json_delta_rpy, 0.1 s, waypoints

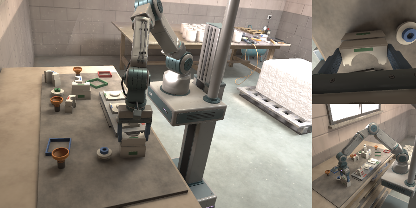R 431 412 84, 0 0 -100, 98 -19 0, 83. Base. Camera 698 1132 614, -38 -81 -45, -92 38 10

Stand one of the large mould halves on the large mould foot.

{"arm": {"position": {"x": -0.3, "y": -0.6, "z": 0.7}, "rotation": {"roll": 0.1, "pitch": -0.5, "yaw": 0.4}, "grip": 0.66}, "base": {"forward": 0.0, "left": 0.0, "turn_left": -0.1}}
